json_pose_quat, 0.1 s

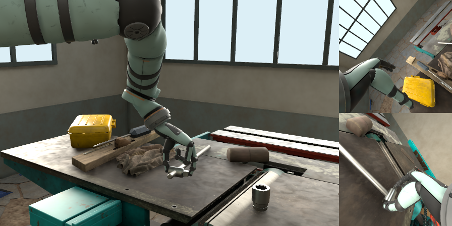R 502 -407 34, -6 -2 -100, 24 -97 0, 29, tips 13 10 105, 13 66 105, 5 38 53. L 561 -18 333, 0 0 -100, -100 0 0, 81, tips 13 10 103, 18 -89 104, 3 -90 105. Camera -136 -827 325, 80 57 -20, 58 -82 1
{"right": {"position": [0.502, -0.407, 0.034], "rotation": [0.006, 0.992, 0.122, -0.030], "gripper": 0.029, "thumb": [0.013, 0.010, 0.105], "index": [0.013, 0.066, 0.105], "middle": [0.005, 0.038, 0.053]}, "left": {"position": [0.561, -0.018, 0.333], "rotation": [0.000, 0.707, -0.707, -0.002], "gripper": 0.081, "thumb": [0.013, 0.010, 0.103], "index": [0.018, -0.089, 0.104], "middle": [0.003, -0.090, 0.105]}}

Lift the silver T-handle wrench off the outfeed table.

{"right": {"position": [0.493, -0.403, 0.033], "rotation": [0.003, 0.993, 0.111, -0.032], "gripper": 0.013, "thumb": [0.014, 0.027, 0.102], "index": [0.015, 0.050, 0.103]}, "left": {"rotation": [0.000, 0.707, -0.707, -0.001]}}
